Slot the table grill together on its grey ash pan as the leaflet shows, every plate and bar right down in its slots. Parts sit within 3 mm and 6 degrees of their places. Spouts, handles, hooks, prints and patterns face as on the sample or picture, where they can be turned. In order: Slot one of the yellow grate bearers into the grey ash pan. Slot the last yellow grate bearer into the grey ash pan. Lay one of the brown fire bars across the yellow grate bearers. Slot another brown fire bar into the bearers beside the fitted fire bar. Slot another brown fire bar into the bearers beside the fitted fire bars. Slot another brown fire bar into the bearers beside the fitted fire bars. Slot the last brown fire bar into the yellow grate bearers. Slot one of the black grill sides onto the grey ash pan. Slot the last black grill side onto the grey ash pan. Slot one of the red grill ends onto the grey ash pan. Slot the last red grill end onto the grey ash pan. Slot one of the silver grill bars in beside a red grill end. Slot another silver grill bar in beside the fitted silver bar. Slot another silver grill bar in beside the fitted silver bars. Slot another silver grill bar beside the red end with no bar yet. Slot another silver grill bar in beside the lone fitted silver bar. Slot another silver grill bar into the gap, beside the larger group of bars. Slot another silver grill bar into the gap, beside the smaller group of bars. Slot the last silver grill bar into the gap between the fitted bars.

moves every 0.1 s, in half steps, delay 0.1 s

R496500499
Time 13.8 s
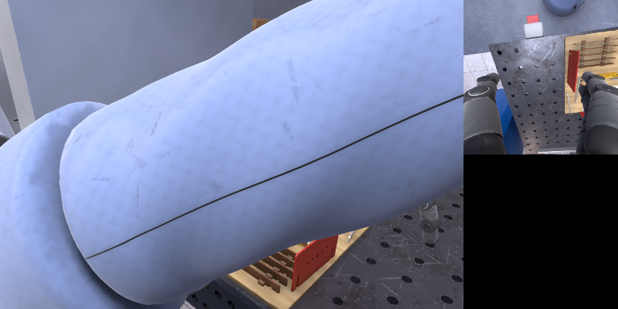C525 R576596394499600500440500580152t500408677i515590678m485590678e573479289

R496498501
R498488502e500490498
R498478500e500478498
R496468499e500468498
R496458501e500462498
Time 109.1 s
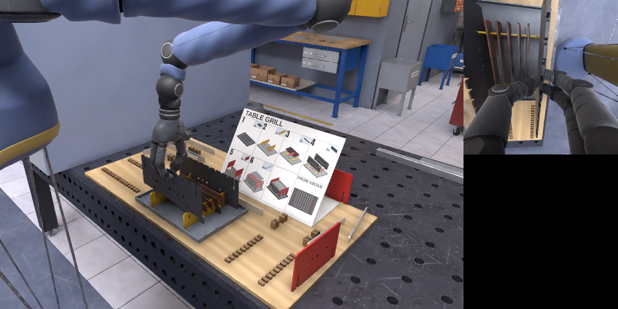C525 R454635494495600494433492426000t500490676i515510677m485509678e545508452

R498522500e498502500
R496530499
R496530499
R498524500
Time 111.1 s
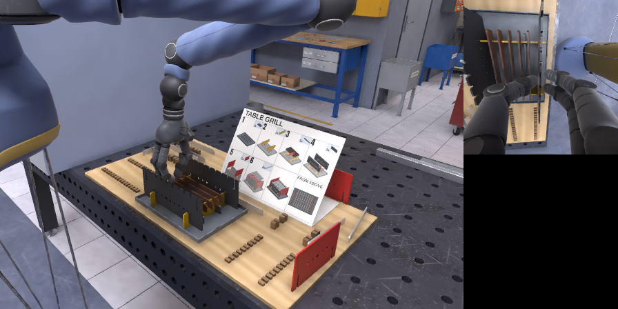C525 R459633492494600494428492431010t500483676i515515678m485516678e547507448

R588502448500540500500
R592502447500542500500e514490344
R592502447500540500500
R590502448498540498500
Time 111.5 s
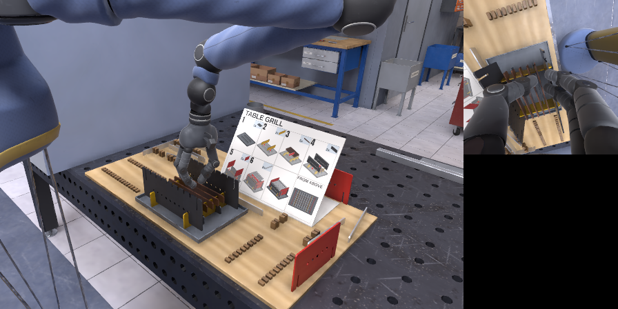C525 R479632480492600496411491456011t500482676i515516678m485516678e552504416

R590504448498542498500
R590504448500542498500
R592504447500542498500
R590502446500540498500
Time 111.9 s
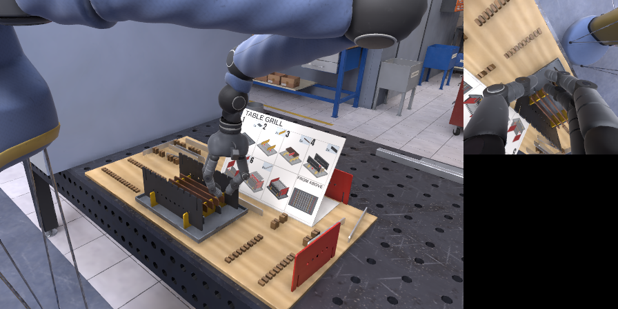C525 R500633468492600499401492487011t500482676i515516678m485516678e550505385

R592502447500540498500
R592502449498542498500
R590502448498542498500
R590504448500542498500e465506419
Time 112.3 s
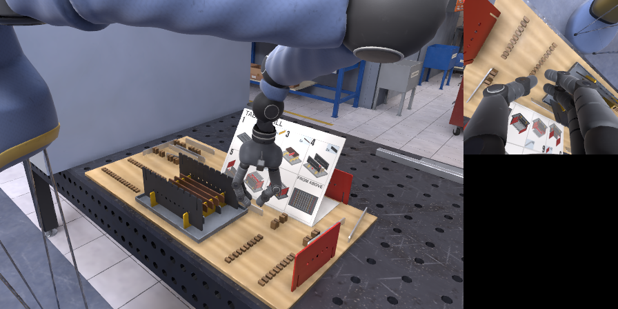C525 R521633456492600501402492519011t500482676i515516678m485516678e543505361

R590502448500542498500e465510421
R590502446500540498500e468510436
R588504448500540498500e473504447
R586502450498540498500e477506458
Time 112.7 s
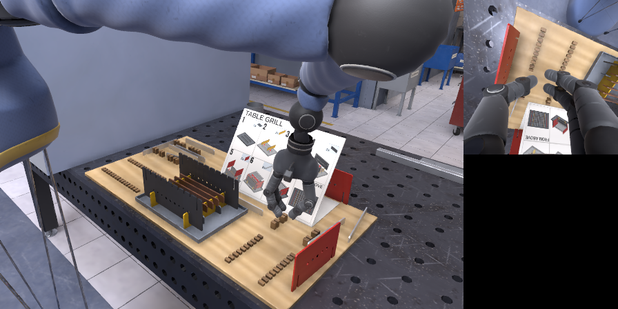C525 R542634444493600503413492549011t500482676i515516678m485516678e536506345

R577502454498536498500
R563504464500530498500
R541512474500520498500
R520520487498510498500
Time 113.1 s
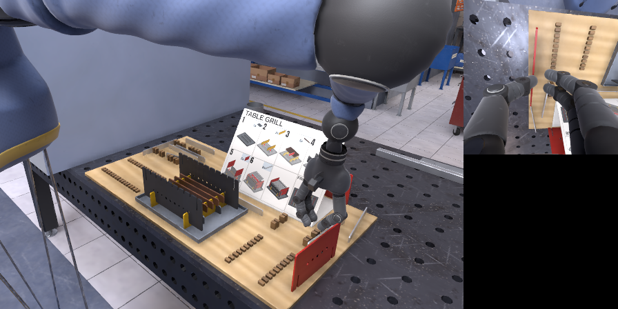C525 R558635435494600505429492570011t500482676i515516678m485516678e532507337

R507518497
R500510500500500498500
R496506497
hold
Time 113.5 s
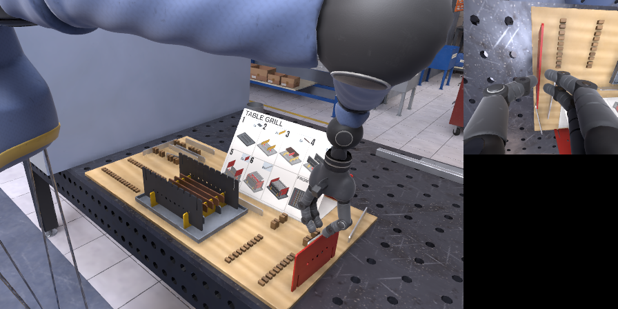C525 R560638434495600504430493571011t500482676i515516678m485516678e532507338

hold
hold
hold
hold
R498500502
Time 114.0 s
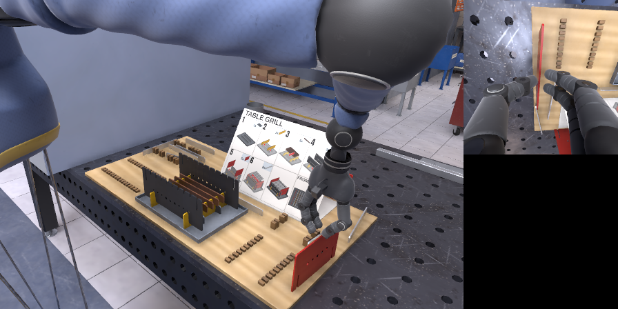C525 R560639434495600505430493571011t500482676i515516678m485516678e532507338

hold
hold
hold
R498516498
R498532498
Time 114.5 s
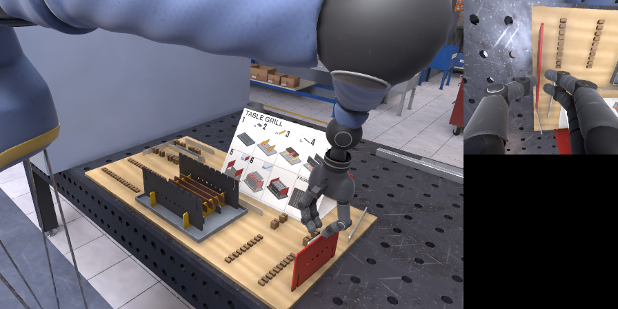C525 R560639434495600505430493571011t500482676i515516678m485516678e532507338

R498536498
R498532500
R498522500
R496512497
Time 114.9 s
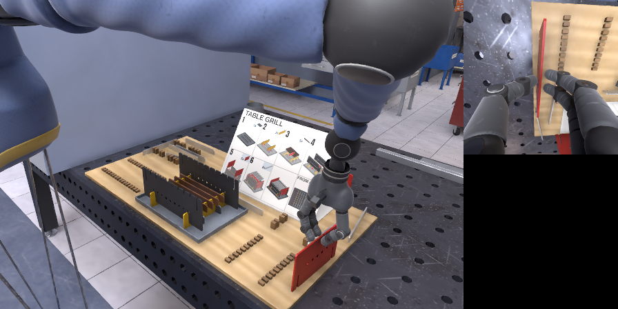C525 R560646434495600504430493571011t500482676i515516678m485516678e534506342

hold
hold
hold
hold
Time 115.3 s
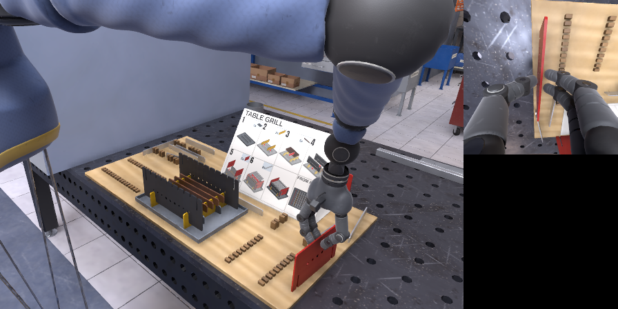C525 R560648434495600504430493571011t500482676i515516678m485516678e535506342

R498502500t500504500i500496500m500494499
hold
R496502497t500504500m500495500
R496502497t500504500i500496500m500496500
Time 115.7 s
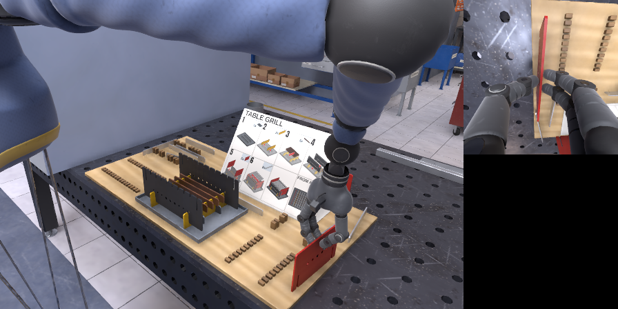C525 R560648434495600505430493571004t500486676i515513678m485512678e535506342

R496502499t500504500i500496500m500496500
R498502500t500499500i500496500m500501500
Rt500501500i500500499m500499500e498506498
R498500500t500512495i500492497m500491496
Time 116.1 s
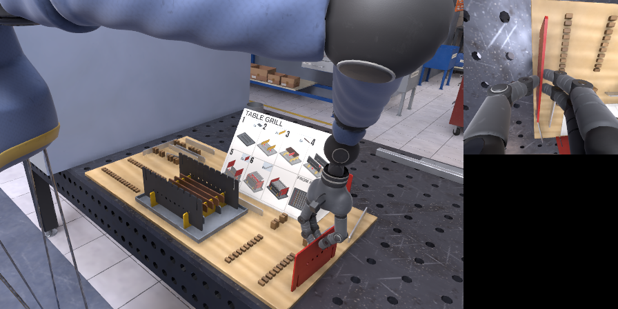C525 R560648434495600505430493571002t500486677i515511678m485511678e535506342

R498498500t500524488i500484493m500482492
R498494500t500530483i500477489m500476488
R496482501m500476488
R491468505t500529483m500476488
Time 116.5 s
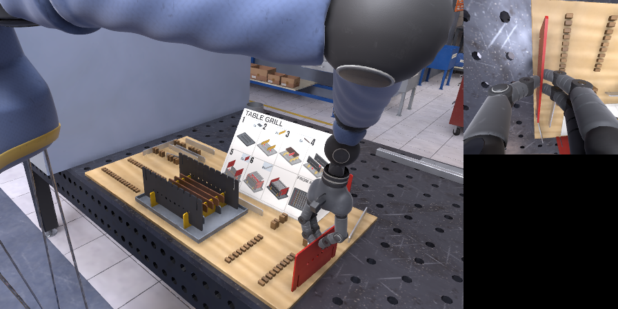C525 R560648434495600504430493571000t500489676i515510677m485509678e534507342

R477460516i500478489
R459452529
R442452543500498500500
R431458551e509502518
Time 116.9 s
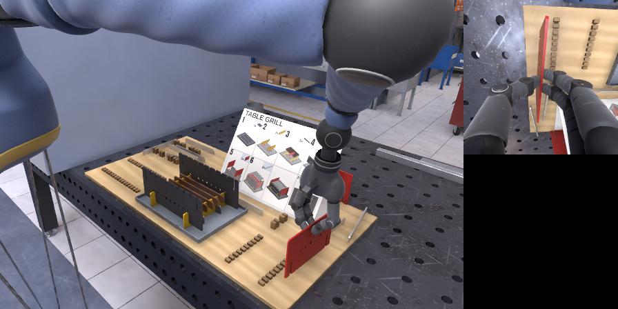C525 R554639439495600505430493571000t500489676i515510677m485509678e534507341

R426460556500498500500e515504531
R426458554e517498533
R424458552500498502500e518496538
R422458552e519496544
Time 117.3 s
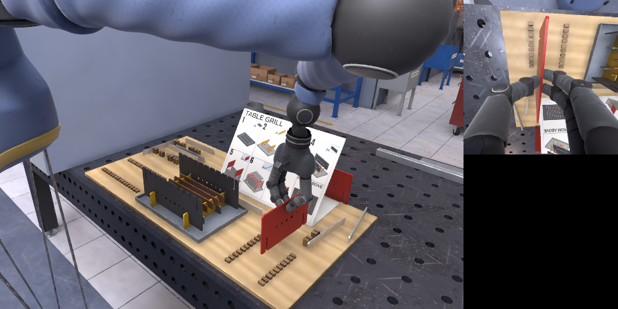C525 R538631452496600504429494570000t500489676i515510677m485509678e537506347

R424458554500498500500
R424458556
R424458556500498502500
R426458554
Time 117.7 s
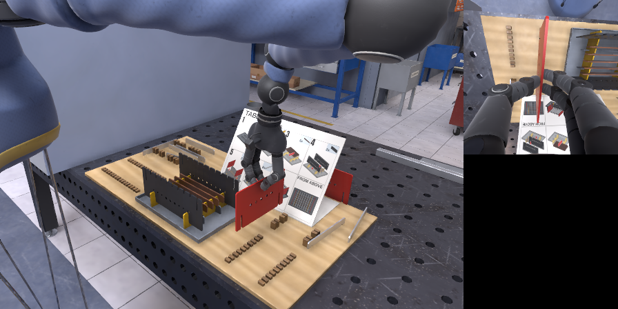C525 R523623463496600504428494569000t500489676i515510677m485509678e542505358

R426458554500498500500
R424460554500498500500
R424460554e520482574
R427460550500498502500e514478573
